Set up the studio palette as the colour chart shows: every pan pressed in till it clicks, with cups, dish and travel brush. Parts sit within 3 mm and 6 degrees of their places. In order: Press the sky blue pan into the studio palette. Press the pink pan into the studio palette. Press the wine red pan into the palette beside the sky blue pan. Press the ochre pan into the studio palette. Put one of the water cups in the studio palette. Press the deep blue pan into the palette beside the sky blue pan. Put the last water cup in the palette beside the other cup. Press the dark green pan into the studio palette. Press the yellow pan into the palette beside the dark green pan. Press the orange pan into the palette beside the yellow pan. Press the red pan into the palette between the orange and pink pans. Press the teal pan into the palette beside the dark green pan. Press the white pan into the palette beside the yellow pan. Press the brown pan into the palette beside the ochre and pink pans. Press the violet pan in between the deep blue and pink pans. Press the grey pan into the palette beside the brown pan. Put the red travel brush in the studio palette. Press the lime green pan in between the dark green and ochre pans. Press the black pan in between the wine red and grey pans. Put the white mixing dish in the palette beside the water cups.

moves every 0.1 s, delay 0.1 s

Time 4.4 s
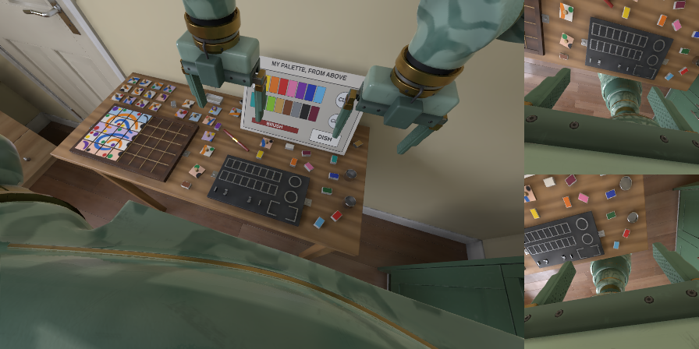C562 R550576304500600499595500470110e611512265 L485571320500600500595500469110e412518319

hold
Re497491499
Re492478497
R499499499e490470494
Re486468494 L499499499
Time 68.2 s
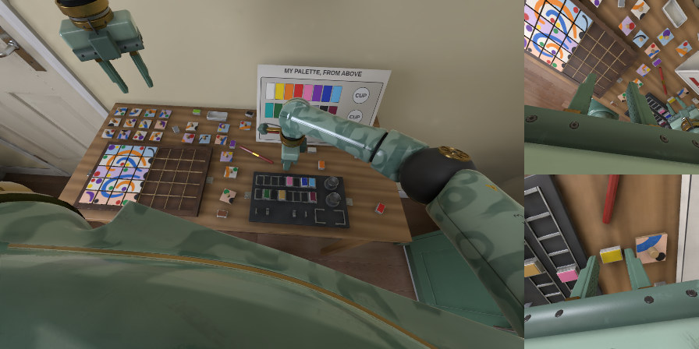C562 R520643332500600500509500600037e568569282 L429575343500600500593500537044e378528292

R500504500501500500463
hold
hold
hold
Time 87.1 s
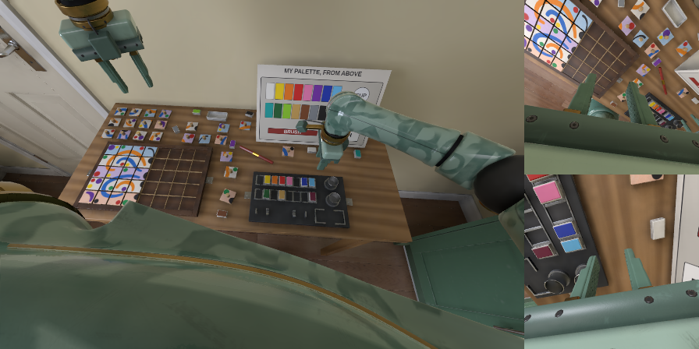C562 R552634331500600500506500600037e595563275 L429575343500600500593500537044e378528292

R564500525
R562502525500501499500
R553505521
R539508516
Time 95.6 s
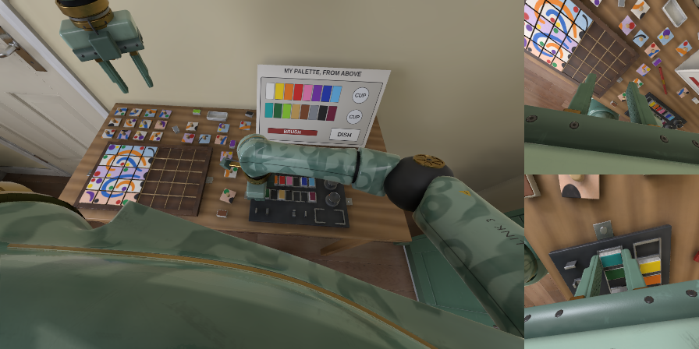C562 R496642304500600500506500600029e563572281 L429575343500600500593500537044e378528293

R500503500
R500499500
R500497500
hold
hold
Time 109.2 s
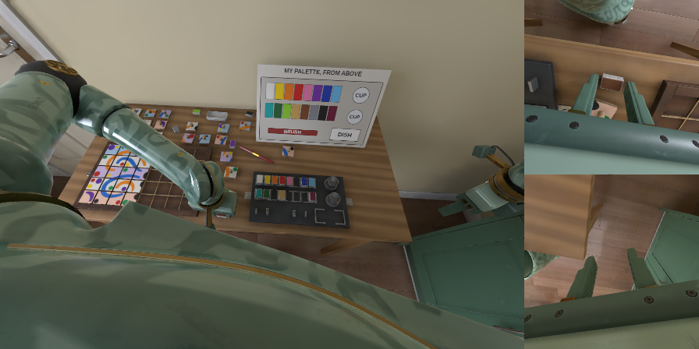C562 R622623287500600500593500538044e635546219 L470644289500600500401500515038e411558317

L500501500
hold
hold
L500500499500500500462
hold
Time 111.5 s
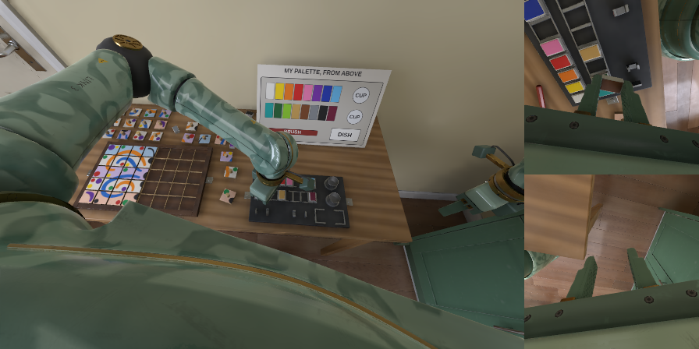C562 R622623287500600500593500538044e635546219 L510631300499600500457500410029e447553326

L537501511500465499500
L526506507501476499500
L514510503501487499500
L505510501500494500500
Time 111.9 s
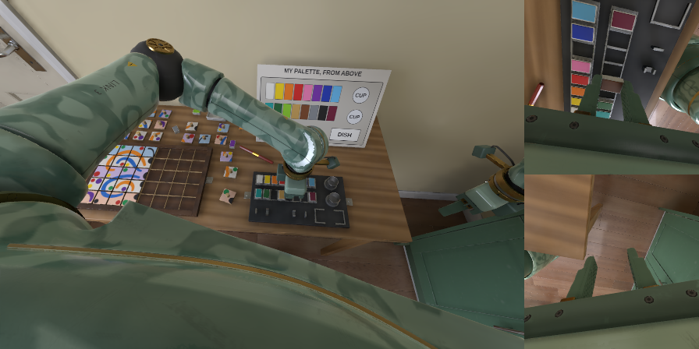C562 R622623287500600500593500538044e635546219 L522634303500600500493500400029e457554324

L500508500
L499505500
hold
hold
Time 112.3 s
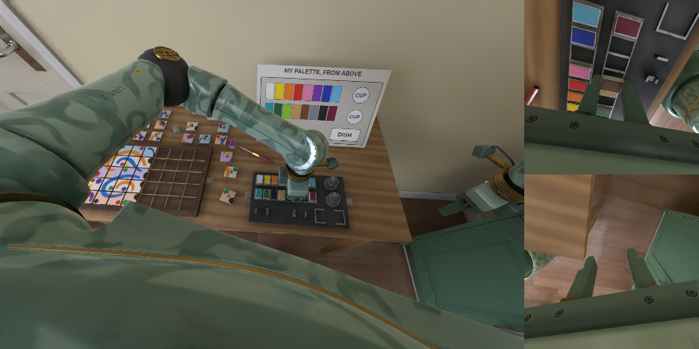C562 R622623287500600500593500538044e635546219 L522636303500600500495500400029e457556323

hold
hold
hold
L499499500
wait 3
L500507498500501500500
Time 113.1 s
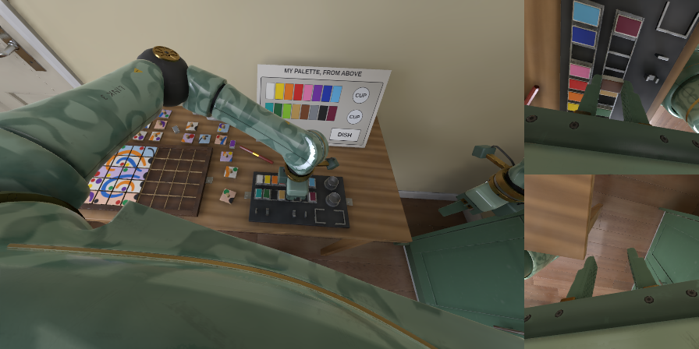C562 R622623287500600500593500538044e635546219 L522636303500600500495500400029e457556324

L500514497500502500500
L500515498
L500512500
L499510500
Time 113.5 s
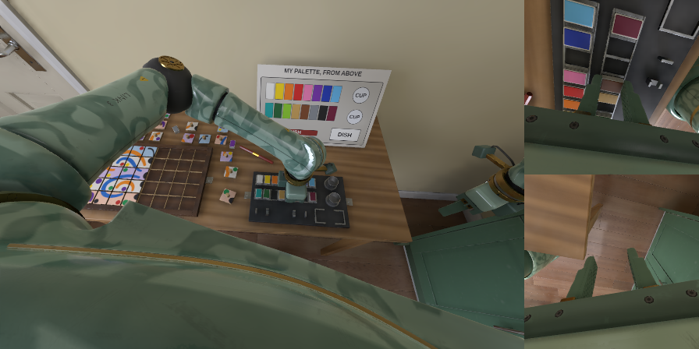C562 R622623287500600500593500538044e635546219 L522642303499600500493500400029e458560322

L499509500
L499504500
L499499500
L499497500
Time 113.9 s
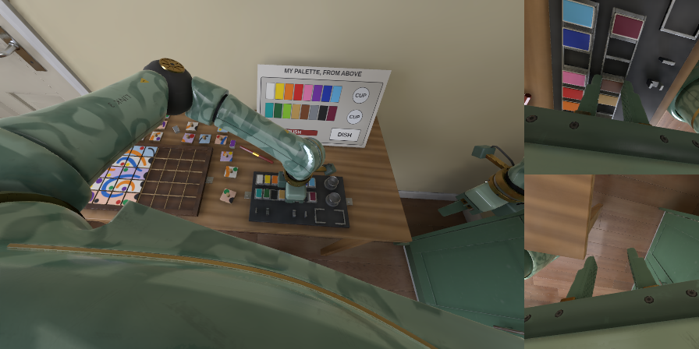C562 R622623287500600500593500538044e635546219 L522642303500600500493500400029e457560322

hold
hold
hold
L500497500500500500510
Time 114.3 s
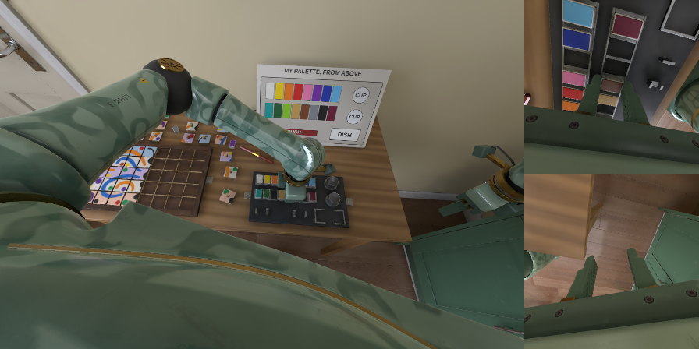C562 R622623287500600500593500538044e635546219 L522642303500600500493500400029e457560322

L500497500500500500508
L499497499
L499493499
L498488501
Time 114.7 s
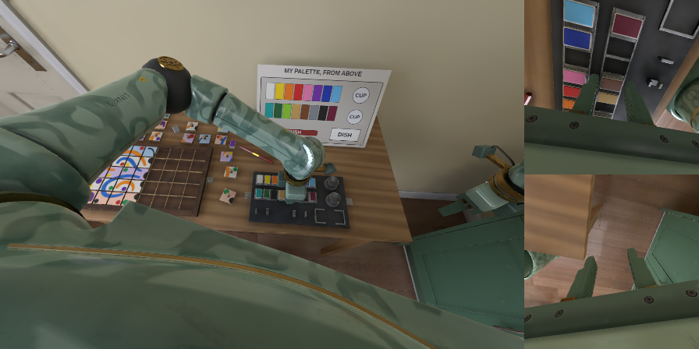C562 R622623287500600500593500538044e635546219 L522640303500600500493500400037e457558323

L492483508
L484482518
L472489530500501500500
L461496540500502500500
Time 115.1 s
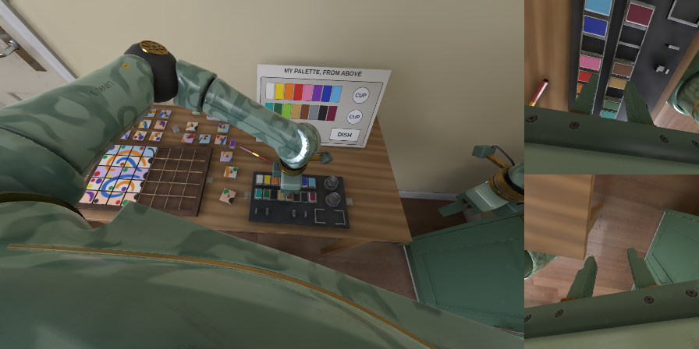C562 R622623287500600500593500538044e635546219 L515634311500600500493500400037e448553325

L455499546
L454499548500501500500
L454500548
L454500547500501501500
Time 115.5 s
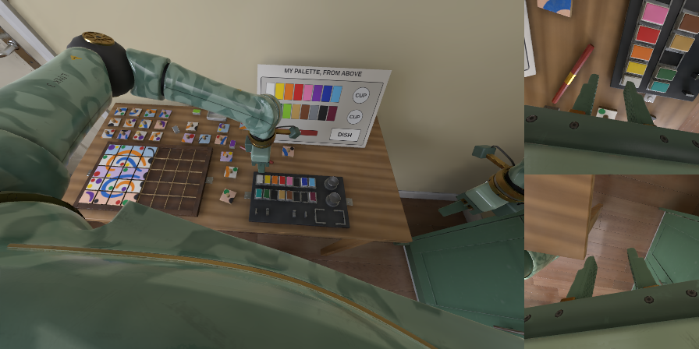C562 R622623287500600500593500538044e635546219 L496633331501600500491500400037e428551325

L455500548501502501500
L456502546
L462506538500501500500
L471509529
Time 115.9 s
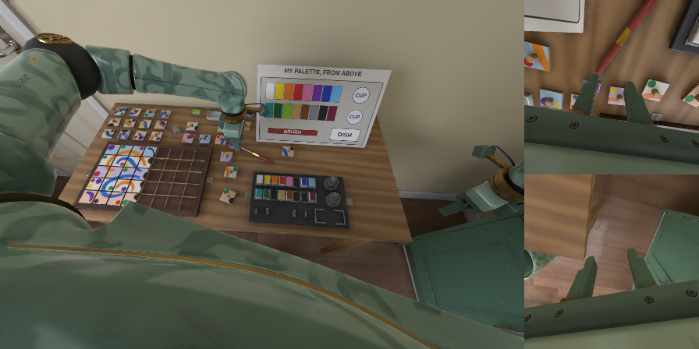C562 R622623287500600500593500538044e635546219 L477635350500600499489499401037e417551321

L484509517
L495507506501500500500
L500504500
hold
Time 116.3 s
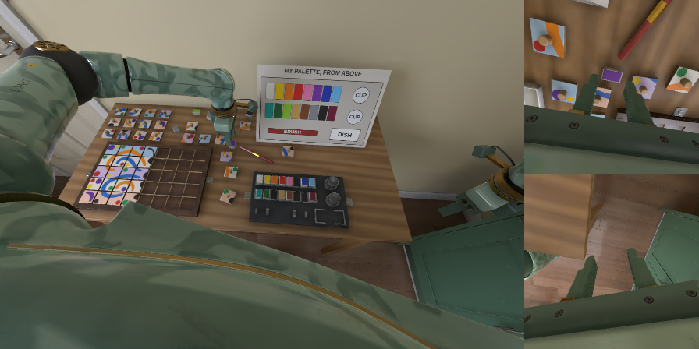C562 R622623287500600500593500538044e635546219 L473638355500600500488500401037e416553321

hold
L501505500
L502511500500501500500
L502513500
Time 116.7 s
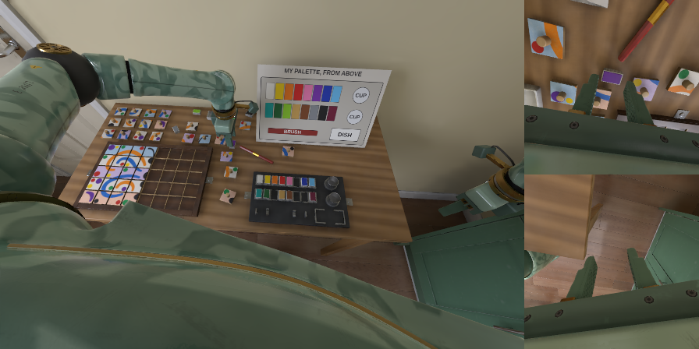C562 R622623287500600500593500538044e635546219 L473639355500600500488500401037e416553321

L501511499
L500507499
L499504499501500500463
hold
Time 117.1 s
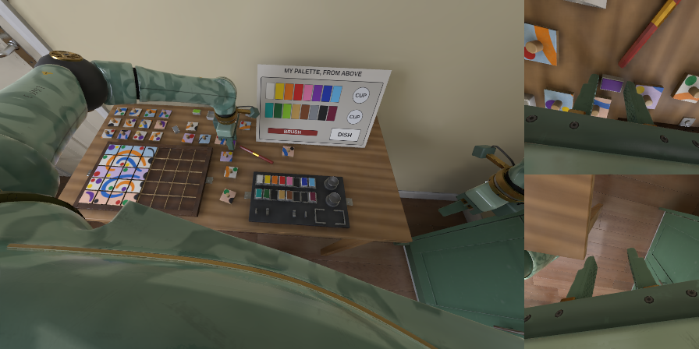C562 R622623287500600500593500538044e635546219 L474644355500600500487500401037e418556321

L500500500
hold
L500498500
L500490499
L502480498
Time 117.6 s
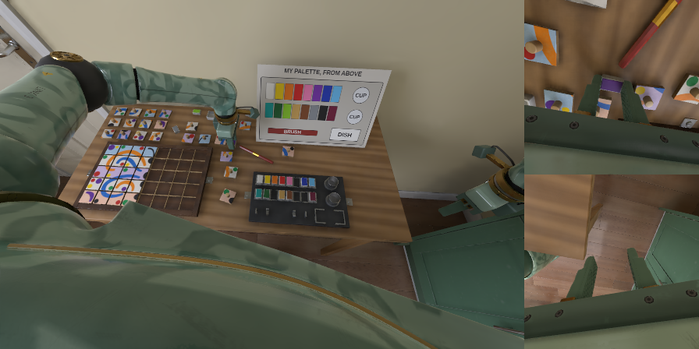C562 R622623287500600500593500538044e635546219 L474644355500600500487500401029e418556320

L510473493
L520472485499499500500e506483506
L536481474
L549492465500498500500
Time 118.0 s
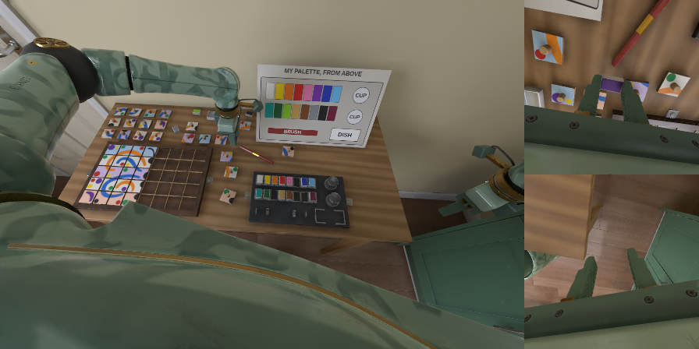C562 R622623287500600500593500538044e635546219 L478634351500600500488501401029e418551322

L555498460
L557499459500499500500
L557500459499498500500
L556500459
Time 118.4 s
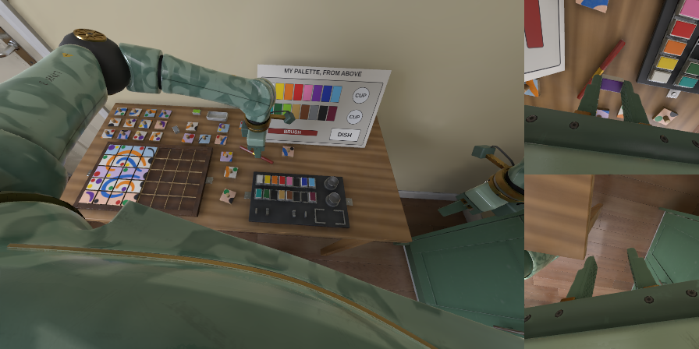C562 R622623287500600500593500538044e635546219 L504632333500600501491501400029e439551326

L553500461500499499500
L548502465500498499500
L534506475
L519510486
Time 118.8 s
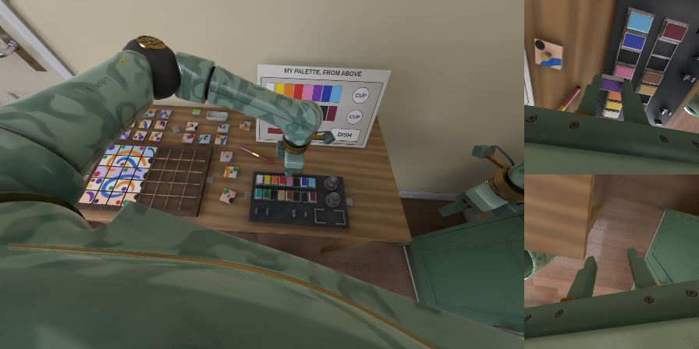C562 R622623287500600500593500538044e635546219 L526633317500600500494500400029e459554324

L507510494
L501508499
hold
hold
